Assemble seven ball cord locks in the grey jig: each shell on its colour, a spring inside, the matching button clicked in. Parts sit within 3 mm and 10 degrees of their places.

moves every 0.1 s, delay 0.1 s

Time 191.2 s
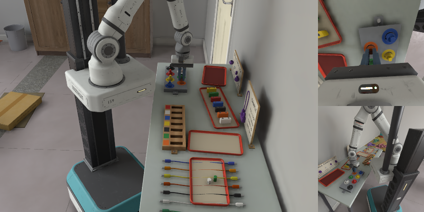C534 R527702615500600500400500506009e497558598

R500506500
R500501500500500500511
R500500500
hold
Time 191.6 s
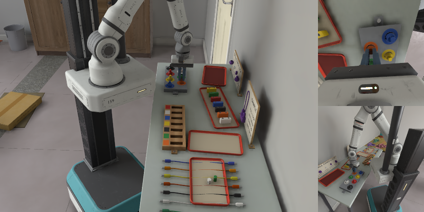C534 R527702615500600500400500506009e496558598

hold
hold
hold
hold
hold
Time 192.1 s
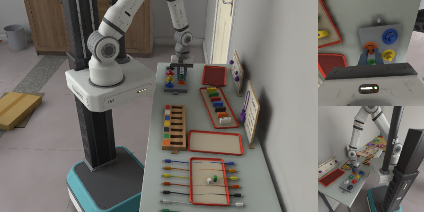C534 R527702615500600500400500506020e496558598

R500490500500498500504
R500480496500495500500
R502475481500490500500
R503476464500485500500
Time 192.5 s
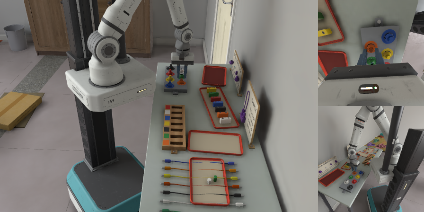C534 R527697614500600500400500501024e494556596

R505484451500483501500
R505493446500482501500
R505499444500481500500
R505501443500481500500
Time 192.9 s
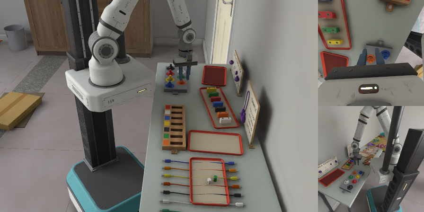C534 R529691594500600500403500476024e491550583

R505500443500482500500
R505500443499482500500
R505500442499481500500
R505501442499481500500
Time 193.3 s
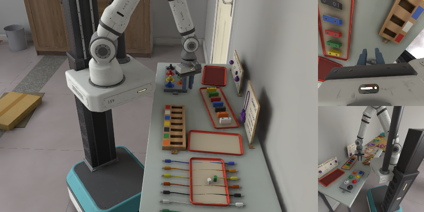C534 R531691568500600500414500448024e493549566

R506501443500481500500
R505501443500481500500
R505500442499481500500
R505500442499482500500
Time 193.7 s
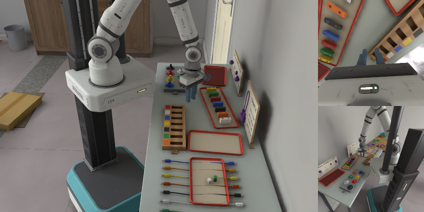C534 R533691544500600501431501427024e493550553

R506501443499482500500
R506501443500481500500
R505501443500481500500
R505500443499481500500
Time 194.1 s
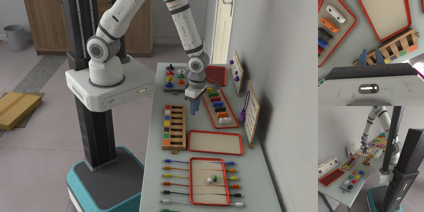C534 R536691521500600501453501412024e494554540

R505500443499481500500
R505500443499482500500
R505501443500482500500
R505501443500481500500
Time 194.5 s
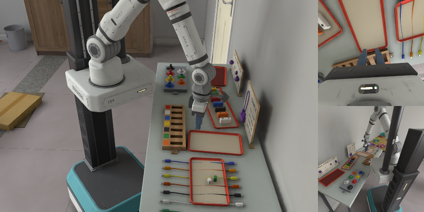C534 R538691497500600501478501403024e494559528

R505501443499481500500
R505500444499482500500
R505500444500482500500
R504501444500481500500
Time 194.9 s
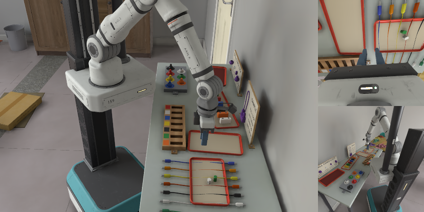C534 R541691474500600501504501400024e494566516

R504503443499481500500
R505506445499482499500
R504514452500482499500
R503522461500483500500
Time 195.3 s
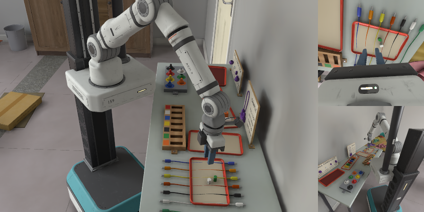C534 R543694451500600501531501405024e495577504

R502525478499487500500
R501522492499491500500
R500513500
hold
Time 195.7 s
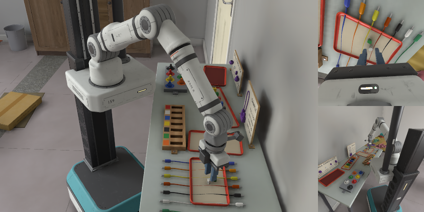C534 R543703445500600500544500410024e497586499

hold
hold
hold
hold
R500504501
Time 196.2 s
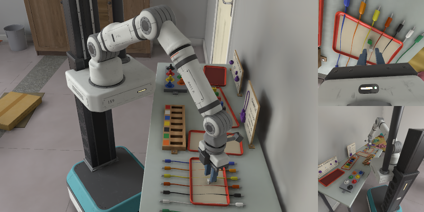C534 R543703446500600500544500410024e497586499

R500507501
R500509501
R500508500
hold
